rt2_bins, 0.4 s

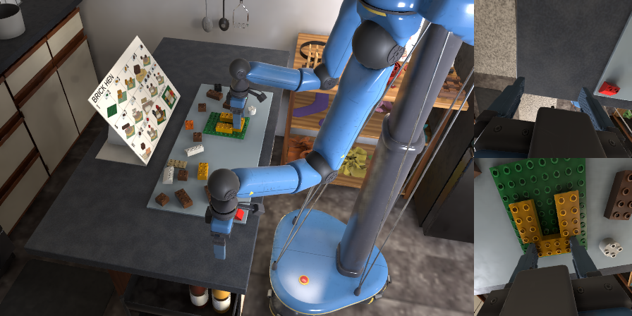R 442 -86 957, -1 0 -100, -3 -100 0, 56. L 381 469 998, 0 0 -100, 0 -100 0, 94. Base. Camera 250 1058 1910, 12 -70 -71, -98 -19 2

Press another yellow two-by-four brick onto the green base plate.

0 128 128 128 128 128 128 128 128 128 128 128 128 128 0 128 128 128
